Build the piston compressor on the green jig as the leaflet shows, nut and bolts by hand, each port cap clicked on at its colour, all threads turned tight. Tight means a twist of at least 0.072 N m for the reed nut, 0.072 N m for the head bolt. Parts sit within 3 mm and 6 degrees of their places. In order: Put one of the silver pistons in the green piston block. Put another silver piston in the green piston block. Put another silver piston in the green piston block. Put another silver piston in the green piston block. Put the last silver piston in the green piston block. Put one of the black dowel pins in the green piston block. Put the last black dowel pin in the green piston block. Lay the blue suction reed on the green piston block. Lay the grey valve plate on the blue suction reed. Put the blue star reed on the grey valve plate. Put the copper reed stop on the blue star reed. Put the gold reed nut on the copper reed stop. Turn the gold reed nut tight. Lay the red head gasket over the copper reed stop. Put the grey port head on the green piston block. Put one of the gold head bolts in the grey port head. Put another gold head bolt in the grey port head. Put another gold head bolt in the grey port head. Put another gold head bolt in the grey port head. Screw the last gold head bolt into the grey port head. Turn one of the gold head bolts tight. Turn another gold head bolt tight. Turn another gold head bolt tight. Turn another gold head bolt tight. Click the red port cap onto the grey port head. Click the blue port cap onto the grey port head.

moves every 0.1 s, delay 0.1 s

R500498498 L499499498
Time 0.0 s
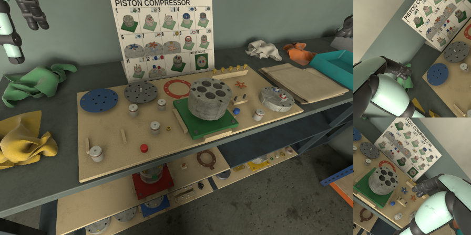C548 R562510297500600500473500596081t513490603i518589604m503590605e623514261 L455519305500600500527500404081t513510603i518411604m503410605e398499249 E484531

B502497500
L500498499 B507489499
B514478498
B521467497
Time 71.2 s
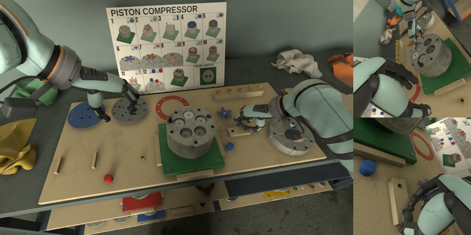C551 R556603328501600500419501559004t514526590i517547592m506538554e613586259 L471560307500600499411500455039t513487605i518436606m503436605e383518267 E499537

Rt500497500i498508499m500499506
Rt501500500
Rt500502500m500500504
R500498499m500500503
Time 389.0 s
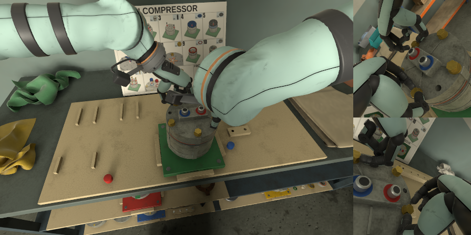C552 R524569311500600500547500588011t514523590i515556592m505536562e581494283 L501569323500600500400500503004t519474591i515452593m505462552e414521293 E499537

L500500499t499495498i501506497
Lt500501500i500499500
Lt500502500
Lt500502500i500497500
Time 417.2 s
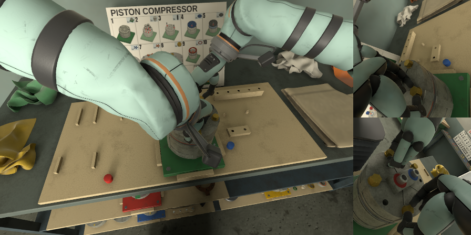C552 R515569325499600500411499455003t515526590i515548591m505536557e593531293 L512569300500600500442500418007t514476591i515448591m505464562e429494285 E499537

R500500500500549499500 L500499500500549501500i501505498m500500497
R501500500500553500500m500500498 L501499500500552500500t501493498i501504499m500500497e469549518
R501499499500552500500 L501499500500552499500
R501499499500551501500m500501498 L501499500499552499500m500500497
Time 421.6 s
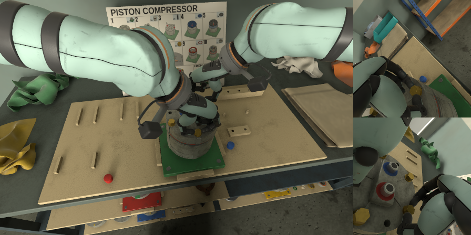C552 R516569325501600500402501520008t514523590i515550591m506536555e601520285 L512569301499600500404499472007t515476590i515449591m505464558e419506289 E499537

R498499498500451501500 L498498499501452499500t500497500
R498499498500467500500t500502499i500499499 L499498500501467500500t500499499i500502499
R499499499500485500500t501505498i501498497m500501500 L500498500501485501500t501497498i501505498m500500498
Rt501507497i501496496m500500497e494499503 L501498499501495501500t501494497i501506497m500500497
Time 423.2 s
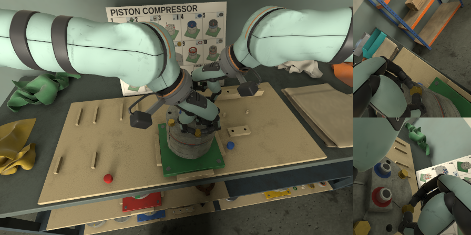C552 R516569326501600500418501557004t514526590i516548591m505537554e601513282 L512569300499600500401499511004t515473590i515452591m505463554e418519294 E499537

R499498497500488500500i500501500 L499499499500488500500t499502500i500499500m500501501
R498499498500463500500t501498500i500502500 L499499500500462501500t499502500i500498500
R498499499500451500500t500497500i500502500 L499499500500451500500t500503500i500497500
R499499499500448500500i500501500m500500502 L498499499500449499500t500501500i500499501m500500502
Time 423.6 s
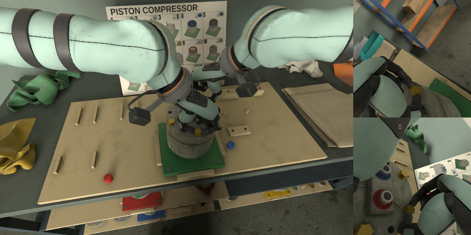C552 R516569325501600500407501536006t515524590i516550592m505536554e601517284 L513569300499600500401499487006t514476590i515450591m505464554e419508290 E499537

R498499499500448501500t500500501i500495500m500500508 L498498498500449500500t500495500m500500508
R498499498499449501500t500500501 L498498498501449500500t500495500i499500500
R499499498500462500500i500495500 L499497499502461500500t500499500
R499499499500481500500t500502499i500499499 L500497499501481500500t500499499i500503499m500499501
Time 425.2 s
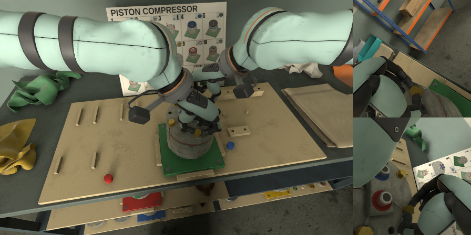C552 R516569325501600500413501549005t515525591i515549592m505536559e602516283 L513569301499600501400499501005t515475590i515451591m506464558e418516293 E499537

R498499499500448501500t500503499i500497499m500500503 L499498498500449500500t500495500i500499501m500500504
R498499498500449501500t501507498i501494498m500500501 L499498499501450500500
R498499498500458500500t501510497i501492497m500501498 L498498499501459499500t500498499i500499500
R499498498500477500500m500500497 L499498499502476499500t500498498i500502499
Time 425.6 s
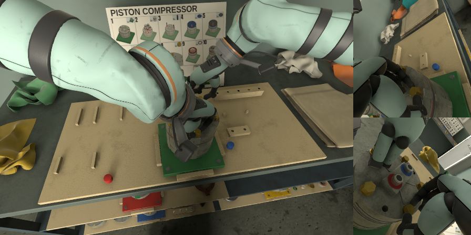C552 R515569325500600500404500472005t515525590i515548591m505536560e595528291 L512570300499600499428499430006t515475591i515448592m506464561e427496286 E499537

R499498499500502499500m500500497 L501498499501501501500t501495497i501505498m500500498
R500499500500530499500m500500497e517490489 L501498499500530501500t501493496i501506497m500500497
R501499500500548499500 L501499499500548500500
R501499500500553500500m500500498 L501499500500553500500t501493497i501505498m500500497e469550519
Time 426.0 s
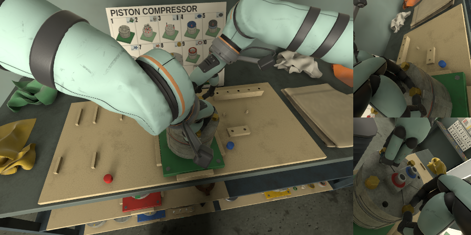C551 R515569325500600500404500473003t515526590i515548591m505536557e595528291 L512569300499600499428499431004t515474590i516451590m506464560e426496286 E499537

R501499499501552500500i501494497m500500498 L501499500500553499500
R501498499500551500500 L501499500500552499500m500500497
R501498498500543501500t500504499i501496499 L501498499500544499500t500496499i500503499m500500499
R500498498501525501500t500501500i500499500m500500501 L501498499499526499500t500499500i500500499m500500501
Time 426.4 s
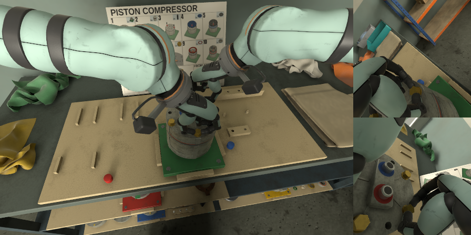C552 R516569326501600499417501556003t515526590i515548591m505537554e601513282 L512569300499600501401499510003t515473590i516451591m506464557e419520295 E499537

R499498498501502500500t500499500i500501500 L500499499499502499500t500501500i500499500m500500502
R499499498500473500500t501498500 L499499500500473500500t499502500i500498500
R498499499500454500500t501497500i500502499 L499499500500454500500t499503501i500498500
R498499499500448500500t500497500i500503499 L499498499500448500500t500502500
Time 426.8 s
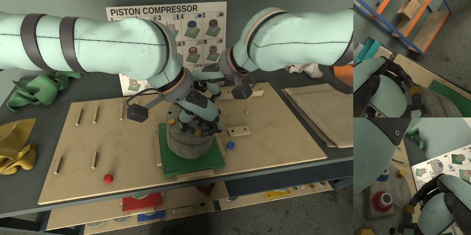C552 R516569325500600500415500552005t515525590i515549591m505537555e602515283 L513569300499600500400499505005t515474590i516450591m506464558e418517293 E499537

R499499499500447500500t500501500i500499500m500500508 L498498498500448500500t500495500i499499501m500500504
R499499498500448501500t500505499i501496500m500500507e474522522 L498498498501449500500i499499501
R498499498500455501500t500508498i501494498m500500502 L499497499502455500500t500499499
R499498498500473500500t500507497i501494497m500500497 L500497500502473500500t500498498i500503499m500499500
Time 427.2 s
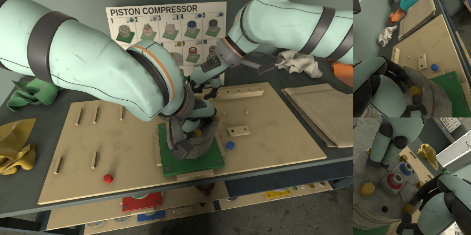C552 R515569325500600500403500475006t515525590i516549591m505536560e596526290 L512569300499600499426499433006t514474591i515448591m506464561e425497286 E499537

R499499499500496499500m500500497 L500498499501496500500t501495497i501505498m500500497
R500499500500525499500t500506498i500494498m500500497 L501499499500525500500t501493496i501506497
R500499500500546499500i501494498m500500497 L501499499500546501500t501492497i501505498m500500497
R501499500500552499500e523476480 L501499500500552500500m500500497e469545517
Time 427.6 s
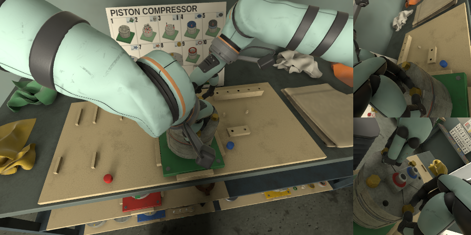C552 R515569325500600500405500469003t515526590i515548591m505536558e594527292 L512569300500600499430500428004t514474590i516452590m506464560e427496286 E499537

R501499499500552500500t501507497m500500498 L501499500500552499500e477561522
R501499499500551501500 L501499500500552499500m500500497e489554519
R501498498500546501500t501505498i500496498 L501499500499547499500t500495498i500503499m500500499
R500498498501529501500t500501500i500499500 L501499499499530499500t500499500i500501500m500500501
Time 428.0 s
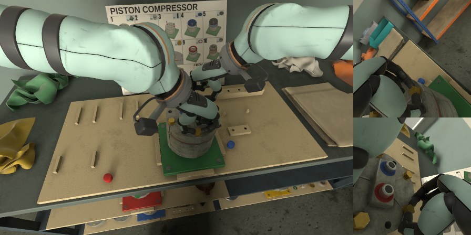C552 R516569325501600499411501546003t515526590i516547591m505536555e601514283 L512569300499600501400499498003t515473590i516451591m506464557e418516293 E499537

R499498498501507500500t500499500i500501500m500500501 L500499499500508499500t499501500i500499500
R499498498500480499500t500498500i500502500 L500499500500480500500t499502500
R499499499500458499500t500498500i500502500 L499499500500458500500t499503500i500498499
R499499499500450500500t500497500i500503500 L498499499500450500500i500498500
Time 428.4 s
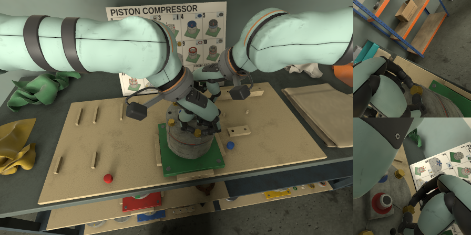C552 R516569325500600500417501556005t514525590i516549592m505536555e601512282 L513569300500600500400500509005t515474590i515450591m506464557e418519294 E499537

R499499499500448501500t501500500i500497500m500500507 L498498498500449500500t500497500i499499501m499500505
R498499498500448501500i500495500 L498498498500449500500t500495500i499499501
R498499498500451500500t500501500 L499498499501451500500t500497500m500500504
R499499499500467500500t500502499i500499498 L500498499502467500500t501499499i501502499
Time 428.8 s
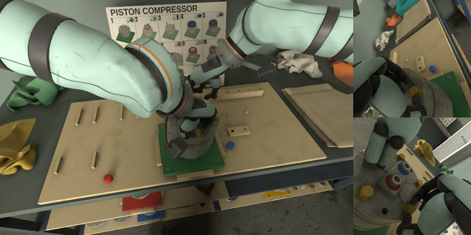C552 R515569325500600500402500481006t515524590i515549592m505536561e597525290 L512569300500600499422499437006t514475591i515448591m505464561e424500287 E499537

R500499499499485500500t500504498i501497497m500500498 L500498499501485500500t501496497i501505498m500500498
Rt500507498i501495496 Lt501493496i501507497m500500497
Rm500500497
Rt500506498i501493497m500500497 Lt501493497i501504498m500500497
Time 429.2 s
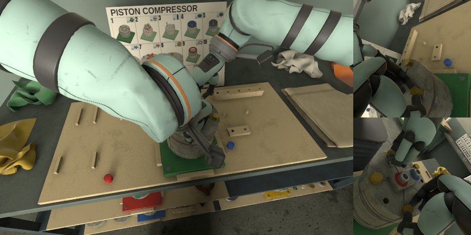C552 R515569325499600499412499452003t515526590i516548591m505536560e591528294 L512569300500600499445500416004t514474590i516452590m505464560e431494285 E499537

Rt500507498
R500499499501502500500m500500497 L500498499500502501500m500500497
R500499499501521499500 L501499499500521501500
R501499500500543499500 L502499499500542500500i500505498m500500497
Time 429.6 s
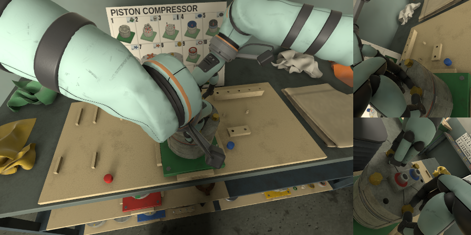C552 R515569325500600500412500453003t515526590i515547592m506536557e591528293 L512569300500600500444500417003t514473590i516452590m505464557e431494285 E499537

R501499500500551500500t501507497m500500498 L501499499500551499500
R501499499500552501500 L501499500500553499500e475553519
R501499499500552501500 L501499500500552500500m500499498
R501499498500550501500t501506497i501494497m500501499 L501499499499550499500t500494498i501504498m500499499
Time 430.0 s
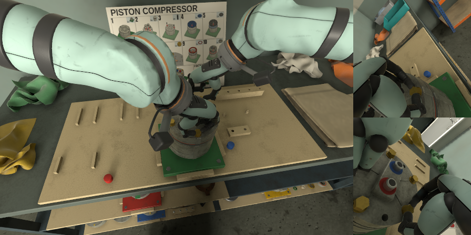C552 R516569326501600500405501532003t514526590i515547592m506536555e602517284 L512569300499600501401499483003t515473590i515452591m505464554e418515293 E499537

R501498498501534501500t500503499i500498499m500500499e495476493 L501498499499535499500t500498499i501502499
R500498498501514501500t500499500i500500499m500500501 L500499499499515499500t500501500i500500499m500501501
R499499498500488500500t500498500i500501500 L500499499500488500500i500499500
R498499498500463499500t500498500i500502500 L499499500500463500500t499502500i499498500
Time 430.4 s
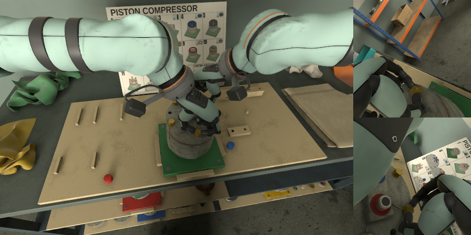C552 R516569325500600500425500567004t514526590i515548592m506537554e601510282 L513569300500600500403500524004t515474590i516451591m505463554e419523295 E499537

R498499499500451500500t500497500i500502500 L498498499500451500500t499503500i499497500
R498499499500448500500m500500502 L498498498500448500500t499501500i499499501m500500502
R499498498500448501500t501503499i501496498m500500507 L499498498500448500500t500495501i500499501m500499508
R499498498499449501500t501507498i501493497m500500504 L499498499501450500500t500495501i500499501
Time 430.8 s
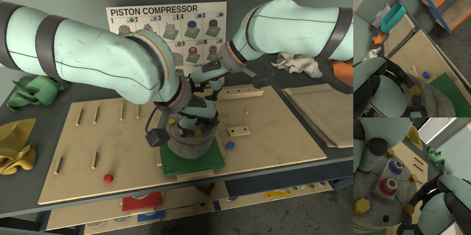C552 R515569325501600500400501507008t514523590i515550592m506537556e600522287 L512570300499600499409499459008t514476590i515448591m505464555e420506289 E499537

R498499498500462500500t501509498i501492497m500500499 L499498499502462500500t501500500i500501500
R499499499500481500500m500500497 L499498499502481500500t501498498i501503499m500500501
R500499499500508499500e502497498 L501499499500508501500t501495496i501506497m500500498e495504502
R500500500500535499500m500500497 L501499499500535501500t501493497i501506497m500500497
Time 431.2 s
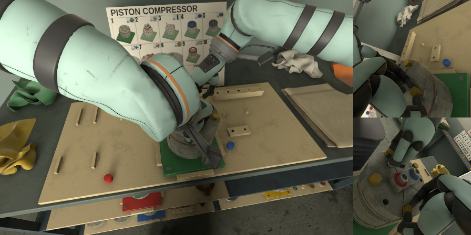C552 R515569325499600500412499453004t515526590i515548591m506537558e591529293 L512569300500600500444500417007t514475591i515449591m505463562e430495285 E499537

R501500500500550500500 L501499500500549500500
R501500500500553500500t500506497e520473480 L501499500500552499500t501493498i501505499m500500497e472549517
R501499499500552500500m500500498 L501499500500552499500
R501499498500551501500 L500499500499551499500t500493497m500500497
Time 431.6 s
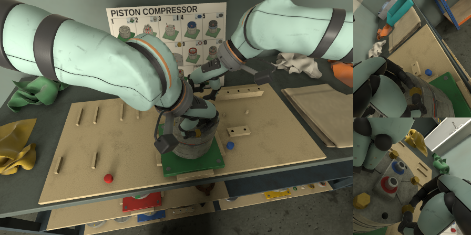C551 R515570326501600500401501517003t515526590i515548591m506537555e600520286 L512570300499600500405499468004t515474590i516452590m505463559e419508291 E499537

R501499498501540501500t500503499i500497498 L501499499499541499500t500497499i500503499m500500499
R500498498501521501500t501500500i500499500m500500501 L501499499500523499500t500501500i500501499m500500502
R499498498500496500500t500499500i500501500 L500499499500496500500t500502500i500499499m500500502
R498499498500469500500t500498500i500501500 L499499500500469500500t499502500i500498499
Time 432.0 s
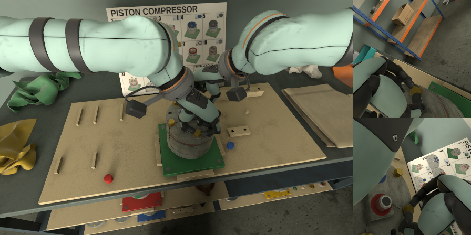C551 R516570326500600500424500565004t514526590i515549592m506537554e600510282 L513570300500600500403500522004t516474591i516451591m505463557e419522295 E499537

R498499499500454500500t500497500i500502499 L498499500500454500500t499503501i500498500
R499499499500449500500t500496501i500503500 L498498499500449500500t499502500
R498499498500448500500t500500501i500495500m500500508 L498498498500449500500t500495500i499499501m500500504
R498499498500449501500t500500501i500495500 L499498498501449500500
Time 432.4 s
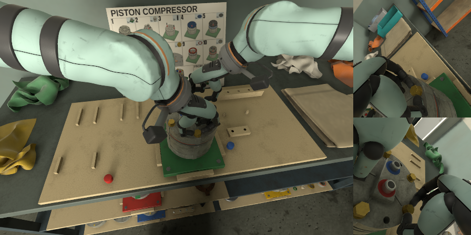C551 R516570325501600500401501513008t514523590i515551591m506537555e600520286 L512570301499600499407499464008t515477591i516449591m505463558e419507290 E499537

R498498498499457501500i501495500 L499498499502457500500t500497500
R499499499499475500500t500502499i500499499e481514513 L499498500502475500500t500499498i500502499
R500499499500499499500t501505498i501497497m500500498 L500498499501498500500t501496497i501504498m500500498
R501499500500528499500t501508497i501495496 L501499499500527501500t501494496i501506497m500500497
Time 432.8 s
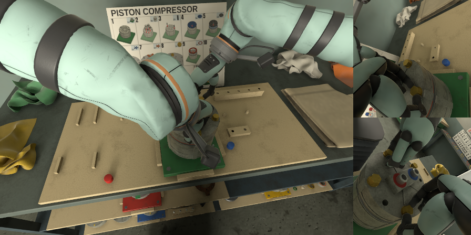C552 R515569325499600500411499454006t514523591i516547592m506536562e592529294 L512569300500600500443500418006t514475591i515449591m505463562e430494285 E499537

R501499500500547499500t501506498m500500497 L502499499500547501500
R501499499501552500500t500507498i501493497m500500497 L502499499500553500500t501493497i501505498m500500497e470543515
R502498499501552501500 L501498499500553499500e479553518
R502498498500551501500m500500497 L501499499499551499500m500500497
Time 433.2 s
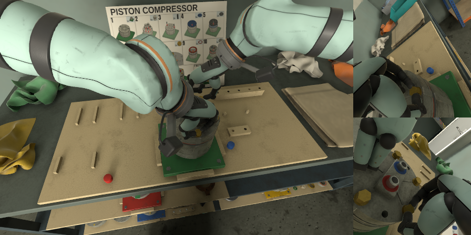C552 R515569325501600500401501511004t514526590i515547591m506537559e600523287 L512569300499600500407499462004t515474590i516452590m506463559e420506289 E499537

R501498498500545501500t501504498i501496498m500500499 L501499499499545499500t500496499i500504499m500500499
R500498498501527501500t500501499i500499499m500500501 L501498499500528499500t500499500i500501500m500500501
R499498498501504500500t500499500i500501500 L500499499500505499500t500501500i500500499
R499499498500476500500t500498500 L499499499500476500500t499502499i500498499
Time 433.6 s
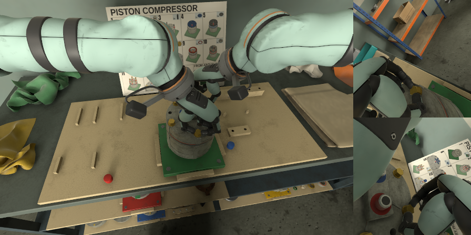C552 R516569325500600500425500566004t514526590i515548592m506536557e601512282 L513569300500600501403499523004t515473590i515451591m506463557e419523295 E499537

R498499498500455500500t500497500i500502499 L499499500500455500500t499503500
R498499499500448500500t500497500i500503500 L499498499500449500500i500498500
R499499499500448500500t501502499i500498499m499500504 L498498499500448500500t500497501i500498502m500500505
R499499498499449501500t501506498i501495498m499500502 L498498499501449500500t500495500
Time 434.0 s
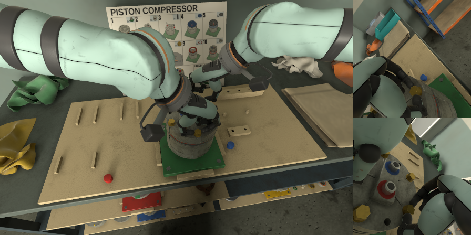C552 R516569325501600500400501507008t514523590i515551592m506536559e599524288 L512569300499600499409499459008t515477590i515449590m506463558e421504289 E499537

R498499498499454501500t501508498i501492497m500500499 L499498499501454500500t500499500
R498498498500470500500t501507498i501493497 L499498499501471500500t500498499i500502499m499500500
R499499499500493499500m500500497 L500498499501493500500t501495497i500505497m500500497
R500499500500522499500i501494497m500500497e512492492 L501499499501522500500t501493497i501506497
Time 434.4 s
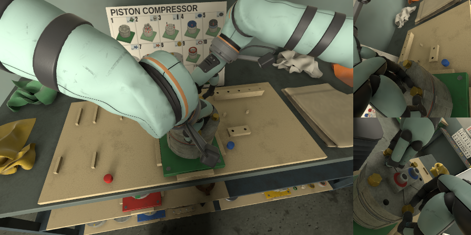C552 R515569325499600500411499454004t515526590i515548591m505536559e592529293 L512569300500600499442499418007t514475591i515448592m505463562e430495286 E499537

R501499500500545499500 L501499499500544500500m500500497
R501499500500552500500m500500497 L501499500500552500500t501492497i501504499m500500497
R501499499501552500500 L501499500500553500500
R501499498501551500500 L501499500500552499500m500500497
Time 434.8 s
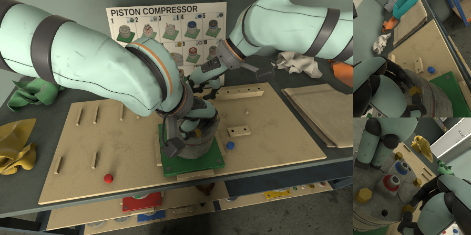C551 R516570326501600500400501507003t515526590i515548591m505536556e600523287 L512570300499600499409499458004t514474591i516451590m505463558e420505289 E499537

R501498498500547501500t500505498i501495498m500500499 L501499499500548499500t500495498
R500498498500531501500t500502499i500498499m500501500 L501498499500532499500t500499499i500501499m500500501
R500498498501510501500t500499500i500501500m500500501e496493499 L501498499499511499500t500502501i500499500
R499499498500482500500t501498500 L500499499500482499500t500502500
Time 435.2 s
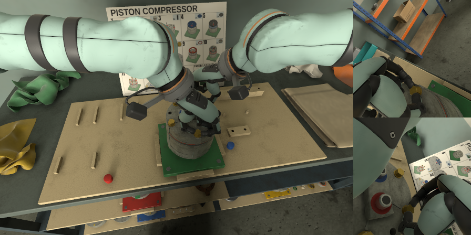C552 R516570325500600500424500565004t514526590i515548592m505537554e601511282 L513570300499600501403499522004t515473590i516451591m505463556e419521295 E499537

R498499499500460499500t501497500i500502500 L499499500501459500500t500503500i500498500
R498499499500451500500t500497500i500502499 L498499499500450500500i500498500
R499499499500448501500t499500500i500498500m500500507 L498498499500449500500t500498500i499500501m500500505
R499499498500448501500t499500500i500495500 L499498499500449500500t500495500i500504501
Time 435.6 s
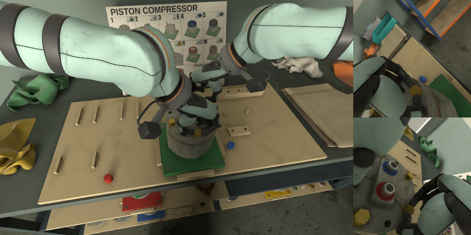C552 R516569325501600500403501523008t515523590i515550591m505536555e601519285 L512570300499600500404499473008t515476591i516449591m505463558e419508290 E499537

R498499498500450500500 L499498499501451499500i500504501
R498499498500465500500t500502500i500499499 L499497499502466499500t500501499i500505500
R499499499500484500500t501505499i501498497m500500498 L500498499501484500500t500498499i500501499
Rt501507498i501496496 L500498499500494501500t501495497i501503497m500500498
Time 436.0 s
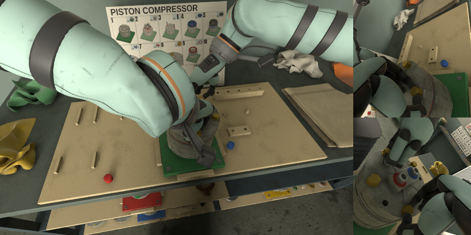C552 R515569325499600500410500456006t514523590i515547592m505536562e592528293 L512569300501600500441500419006t514475591i515451593m505463562e430493284 E499537

Rm500500497 Lt501492497i501505496m500500497
R500498498t500506498i501494498m500500497 Lt501491496
Rt500506498 L500499499i501506498m500500497
R500498498500501500500t500507497i501493497m500500497 L500499498501502500500
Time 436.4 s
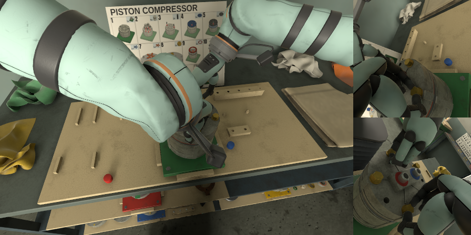C552 R515569325500600500412500452003t515526590i516548591m505536559e591528293 L512569300500600500445500416004t514474590i516453591m505463560e432492284 E499537

R500499499500518500500 L501499498500519500500m500500497
R501499500500541499500 L501499498499541501500
R501499500500551499500t501507497m500500498 L501499499500551500500m500500497
R501499499500553500500 L501499499500552499500e475550518
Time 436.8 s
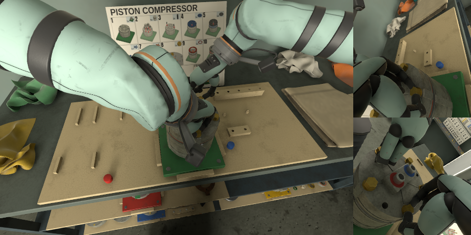C552 R515569325501600500402501481003t514526590i515547592m506536556e596526290 L512569300499600500422499437004t514474590i516452592m505463557e425498286 E499537

R501498498501552501500 L501499499500551499500
R501498498501550501500t501506498i501494497m500501499 L501500499500550499500m500500498
R500498498500536501500t501503499i501497499 L500499499499537499500t500497499i500503499m500500499
R500498498500516501500t500499500i500500499m500500501 L500499499499518500500t499500500i500499500m500500501
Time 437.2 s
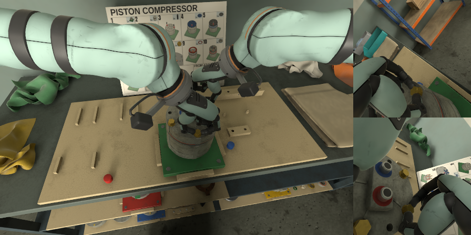C552 R516569326500600500421500561004t514526590i515548592m506537554e601512282 L513569300500600501401500516004t515474590i516452592m505463554e419521295 E499537

R499498498501490500500i500501500m500499501 L499499499500490500500t499501500
R498499498500465499500t500498500i499502500 L498499500500464500500t499502500i500498500
R498499498500452500500t500497500i500502500 L498499499500451500500t500503500i500498500
R498499499500448501500t500496500i500503499 L498499499500448500500t500504500i500496500
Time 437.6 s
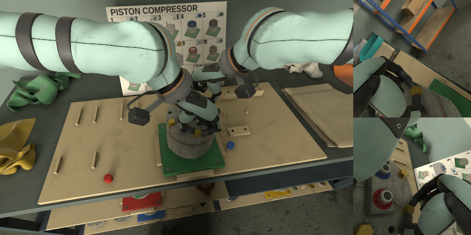C552 R516569325501600500411501546005t514525590i515549592m506536555e602515283 L513569300500600500400500499005t514475591i516451592m505463555e418516293 E499537

R499499499500448500500t501503499i501497498m500500507 L498499499500449500500t500495500i499500500m500500507
R498499499500449500500t501507499i501494498m500500505e472520522 L499498499501449500500t500495500i499500500
R498499498500460501500t501510497i501492497m500501501 L499497499501460500500i499500500
R499498498499479500500t501507498m500500497 L499497499501479500500t500500498i500501499
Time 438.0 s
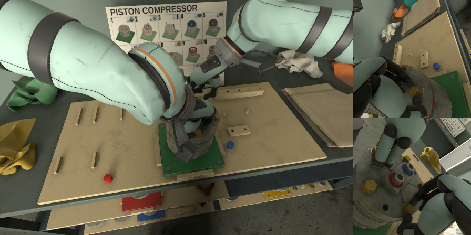C552 R515569325500600500405500470004t515525590i516549591m506536559e595527291 L512570300500600499430499429006t514475591i515449592m505464560e427497286 E499537

R500499499500505499500 L500499499501504500500t501497497i501504498m500500499
R500499499500533499500i501494497m500500497 L501499499500532501500t501494496i501507497m500500497
R500499499500549499500e525481481 L501499499500549501500
R501499500500553500500m500500498 L501499499500552499500t501494498i501505498m500500497e471545516
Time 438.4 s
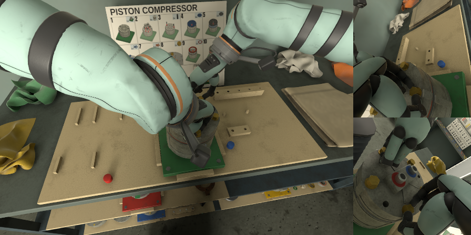C552 R515569325500600500403500475003t515526590i515548591m506536556e595527291 L512569300499600499426499432004t514474590i516452590m505463561e426497286 E499537

R501499499500552501500m500501498 L501498499500552499500t501493498m500500497
R501499498501551500500 L501499500500551499500i501505498
R501498498501542501500t500503499i500497499 L501499499499542499500t500497499i500503499m500500499
R500498498500523501500t500501500i500499500m500499501 L500499499499524499500t500500499i500501500m500500502
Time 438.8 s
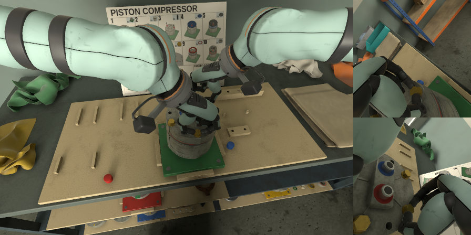C552 R516570326501600500418501557004t514526590i515548591m506537553e601511282 L513570300499600501401499512003t515473590i516452591m506463557e419520295 E499537

R499498498500499500500t500499500i500501500 L500499499500500499500t499502500i500499500m500500502
R498499498500472500500t501498500i500502500 L499499499500472500500t499502500i500498499
R498499498500455500500t501497500i500502499 L498499499500454501500t499503500i500497500
R499499499500449500500t500497500i500503499 L498498499500449500500i500498500
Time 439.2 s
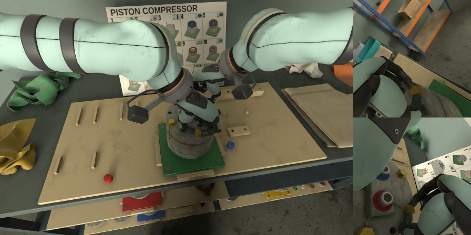C552 R516570325500600499414501551005t514525590i515549591m506536554e601513282 L513570300500600500400500504006t515475590i515451591m506463559e418517293 E499537

R499499499500448501500t499500500i500496500m500500508 L498498499500449499500t500496500i499499501m500500504
R498499499500449501500t499500500i500496501 L499498499500449500500i499499501
R498498498500455500500 L499498499501455500500
R499498498500473500500t500502499i500500499 L499497499502472500500t500500499i500501499
